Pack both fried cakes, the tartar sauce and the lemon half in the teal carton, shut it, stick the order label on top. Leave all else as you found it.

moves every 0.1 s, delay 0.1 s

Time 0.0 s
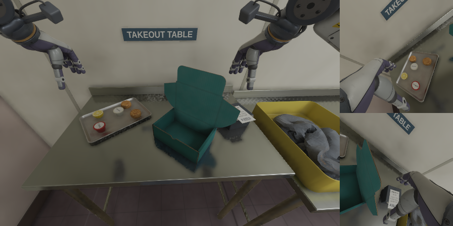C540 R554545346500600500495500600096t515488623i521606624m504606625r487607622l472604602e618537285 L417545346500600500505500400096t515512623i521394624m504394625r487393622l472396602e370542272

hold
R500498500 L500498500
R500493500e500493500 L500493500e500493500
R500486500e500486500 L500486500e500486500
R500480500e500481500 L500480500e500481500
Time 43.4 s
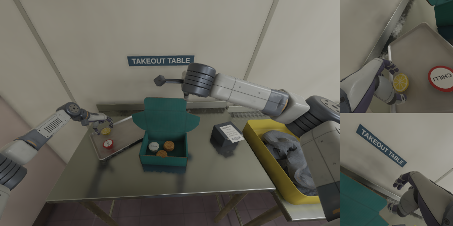C540 R514569366503591542505458591046t515516624i524577626m507577625r490540566l478539560e591557309 L399645380500600500437500422062t515493625i524416625m506415625r490460566l479461559e384585283

L500510499t500496500m500504500
L500505500t500496500
Lt500498500i500502500m500501500r500500499
Lt500494500i500504500m500503500r500500497l500500498
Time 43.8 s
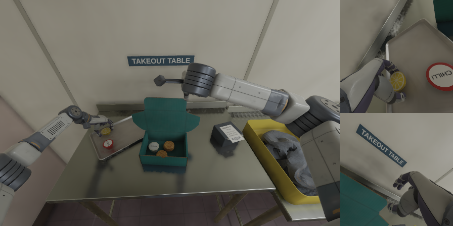C540 R514569366503591542505458591046t515516624i524577626m507577625r490540566l478539560e591557309 L399648380500600500437500422055t515489625i524418625m506419625r490460566l479461559e385586283

Lt500498500i500501500m500501500r500500499l500501500
Lt500500499i500499500m500499500r500500501l500500501
Lt500496500i500505500m500505500
Li500505500m500505500
Li500505500m500505500
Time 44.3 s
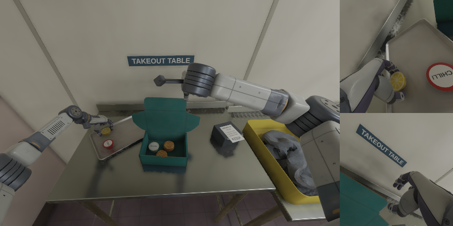C540 R514569366503591542505458591046t515516624i524577626m507577625r490540566l478539560e591557309 L399647380500600500437500422047t515484624i524423625m506422625r490460566l479461560e385586284

Lt500496500i500505500m500505500
Lt500501500i500501500m500505500
Lt500500499m501500500
Lt500494499i500502499m500500499r500500499l500500499
Lt500490499i500504499m500501499r500500497l500500497
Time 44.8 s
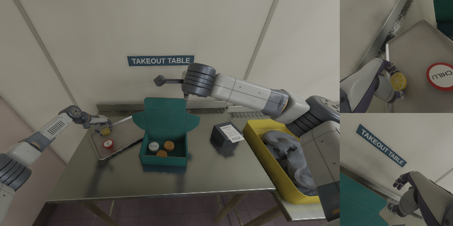C540 R514569366503591542505458591046t515516624i524577626m507577625r490540566l478539560e591557309 L399647380500600500437500422043t515484624i524425626m506427625r490460566l479461560e385586283

L500499500t500492499m500503499
L500495500i499504500r500500497l501500497
L501489499r500500497
L504479496t501494500r500500497l501499498e489488495
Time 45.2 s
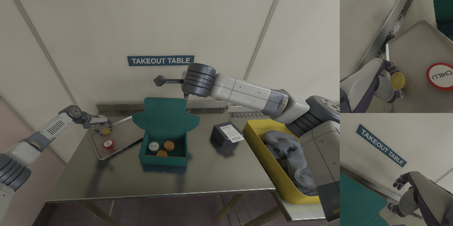C540 R514569366503591542505458591046t515516624i524577626m507577625r490540566l478539560e591557309 L399646380500600500437500422040t515481624i524426625m507426625r490460563l479461556e384585283

L510472492m499503499r500500497l500500498
L520471484499500499500
L530474476499500498500t501494499i500504499r500499498l500499498
L537481470499499498500
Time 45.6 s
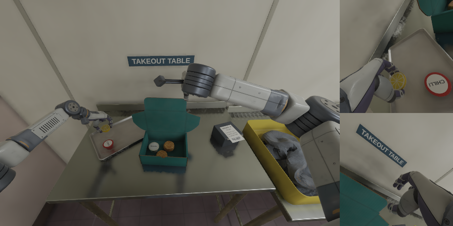C540 R514570366503591542505458591046t515516624i524577626m507577625r490540566l478539560e591557309 L405635375500600499437500422039t515481625i523426626m506427625r490460560l479460554e377581277

L542488467498499498500
L544493466498500497500r499499499
L545496466
L546495468499500498500
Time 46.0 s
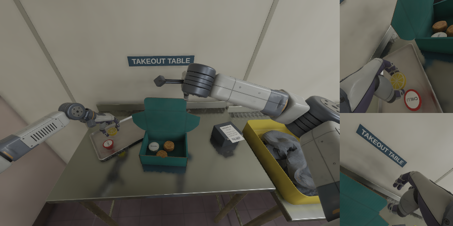C540 R514570366503591542505458591046t515516624i524577626m507577625r490540566l478539560e591557309 L424630361503600498438500421039t515481624i524426625m506427625r490459558l479459553e372580270

L546491471499500498500
L548488476498500497500e503498506
L549487483
L553489488499500498500
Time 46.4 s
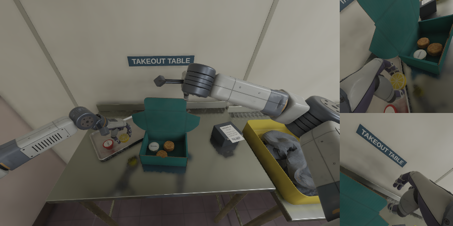C540 R514570366503591542505458591046t515516624i524577626m507577625r490540566l478539560e591557309 L444626350506600496438501421039t515481624i524426625m506427625r490458558l479459553e373580272

L555492492498500497500
L555496493498500497500
L555499493498500497500
L555501494497500497500e530509526
